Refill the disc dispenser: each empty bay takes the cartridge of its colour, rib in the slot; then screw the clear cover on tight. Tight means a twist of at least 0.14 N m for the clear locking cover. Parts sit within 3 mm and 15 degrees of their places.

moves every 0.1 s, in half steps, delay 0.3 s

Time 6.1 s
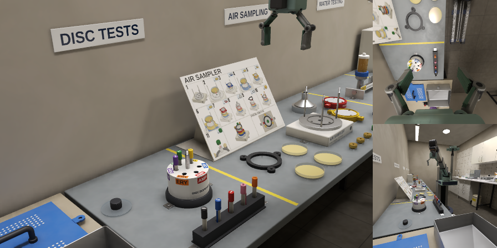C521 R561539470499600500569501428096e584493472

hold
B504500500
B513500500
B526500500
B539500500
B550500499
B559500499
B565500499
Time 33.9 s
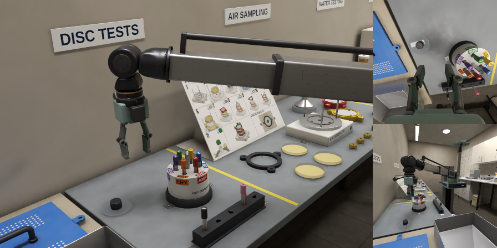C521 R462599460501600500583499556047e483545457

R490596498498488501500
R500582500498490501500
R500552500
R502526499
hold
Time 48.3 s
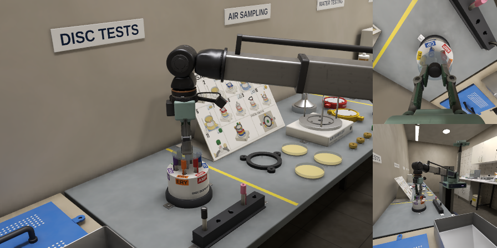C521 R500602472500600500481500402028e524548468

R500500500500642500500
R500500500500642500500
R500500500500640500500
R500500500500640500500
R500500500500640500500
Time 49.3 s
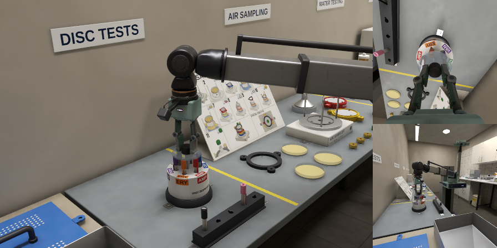C521 R500602472500600500425500566028e525548468

R500500500500582500500
R500500500500542500500
R500500500500516500500
hold
hold
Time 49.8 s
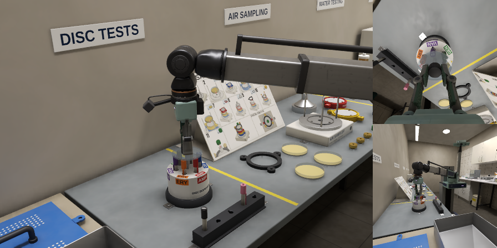C521 R500602472500600500492500600028e524548467

hold
R500500500500500500510
hold
hold
hold
R500500500500474500500
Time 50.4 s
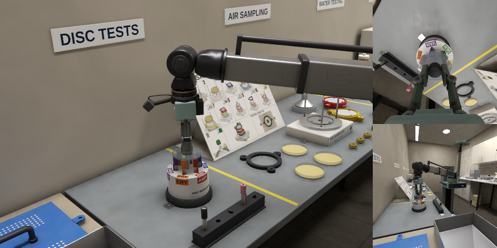C521 R500602472500600500495500600038e524548467

R500500500500430500500
R500500500500388500500
R500500500500366500500
R500500500500358500500
R500500500500358500500
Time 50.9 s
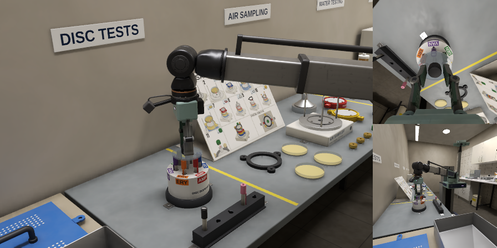C521 R500602472500600500463499593038e525548467

R500500500500356500500
R500500500500358500500
R500500500500356500500
R500500500500358500500
R500500500500356500500
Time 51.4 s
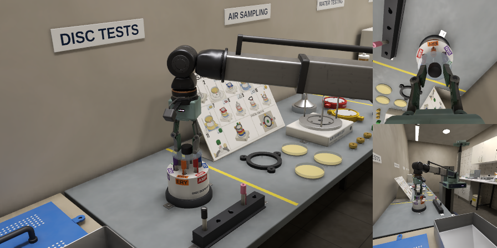C521 R500602472499600500401499514038e525548468

R500500500500358500500
R500500500500356500500
R500500500502358499500
R500500500502358499500
R500500500500358500500
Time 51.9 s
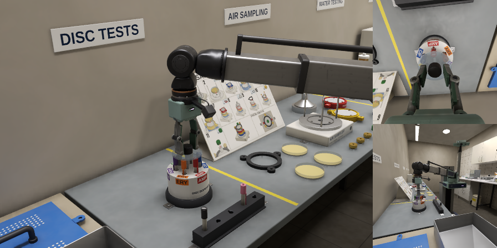C521 R500602472500600499440499420038e525548468

R500500500500356500500
R500500500500356500500
R500500500500356500500
R500500500500358500500
R500500500500358500500
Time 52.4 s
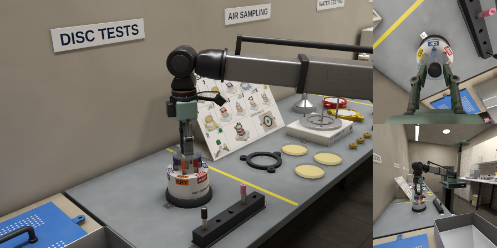C521 R500602472500600500550500413038e524548468

R500500500500358500500
R500500500500382500462
R500500500500426500500
hold
hold
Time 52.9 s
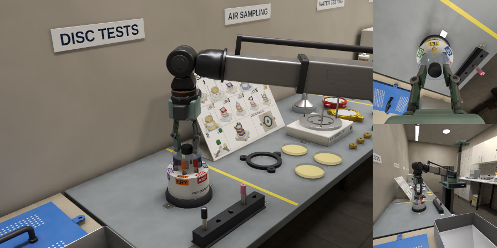C521 R500602472500600500599500488038e524548468

hold
hold
R500500500500526500500
R500500500500570500500
R500500500500612500500
R500500500500634500500
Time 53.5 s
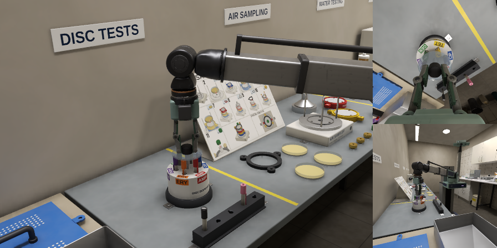C521 R500602472500600500600500501029e524548468

R500500500500640500500
R500500500500640500500
R500500500500640500500
R500500500500640500500
R500500500500642500500
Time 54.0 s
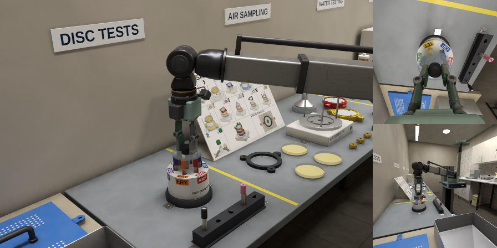C521 R500602472500600500568500426029e524548468

R500500500500642500500
R500500500500642500500
R500500500500640500500
R500500500500640500500
R500500500500642500500
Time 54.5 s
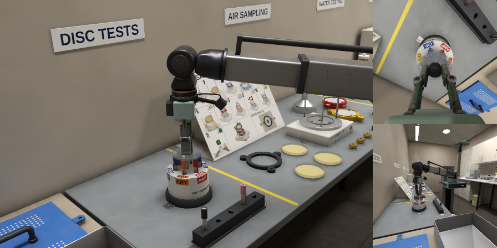C521 R500602472500600500470500405029e525548468

R500500500500642500500
R500500500500642500500
R500500500500640500500
R500500500500640500500
R500500500500642500500
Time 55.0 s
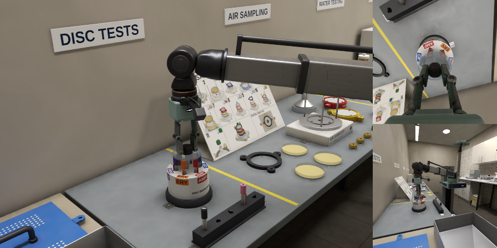C521 R500602472500600500401500489029e525548468

R500500500500642500500
R500500500500642500500
R500500500500640500500
R500500500500620500500
R500500500500582500500
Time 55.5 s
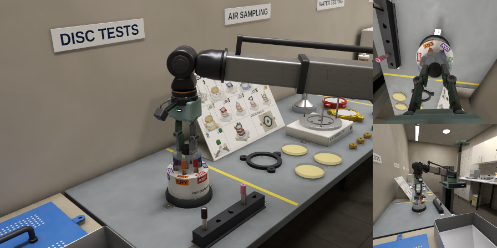C521 R500602472500600500440500580029e524548467

R500500500500542500500
R500500500500516500500
hold
hold
hold
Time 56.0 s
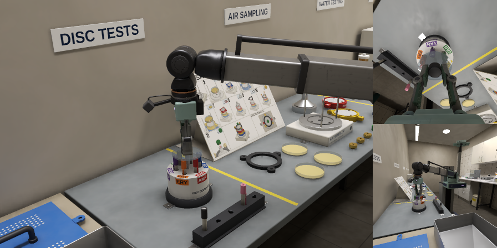C521 R500602472500600500493500600029e524548467

R500500500500500500510
R500500500500500500509
hold
hold
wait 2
R500500500500474500500
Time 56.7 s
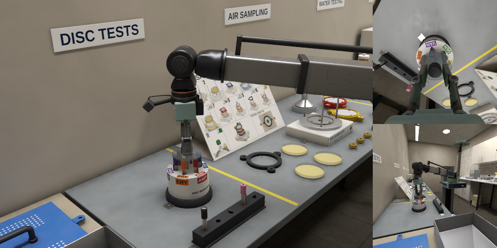C521 R500602472500600500495500600038e524548467

R500500500500430500500
R500500500500388500500
R500500500500366500500
R500500500500358500500
R500500500500358500500
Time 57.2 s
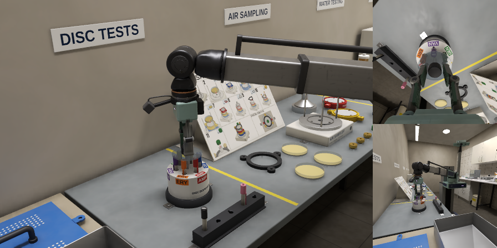C521 R500602472500600500454500589038e524548467

R500500500500356500500
R500500500500358500500
R500500500500356500500
R500500500499358498500
R500500500499356498500
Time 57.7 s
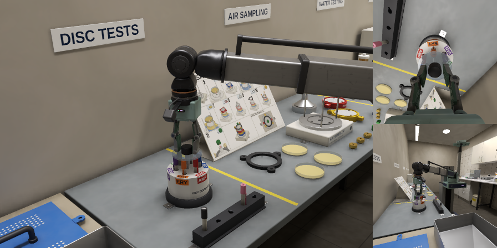C521 R500602472500600500401500514038e525548467

R500500500500358500500
R500500500500358500500
R500500500500358500500
R500500500500356500500
R500500500500356500500
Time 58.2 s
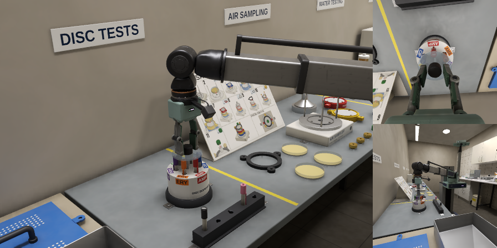C521 R500602472500600500439500420038e524548468

R500500500500356500500
R500500500500358500500
R500500500500358500500
R500500500500358500500
R500500500500356500500
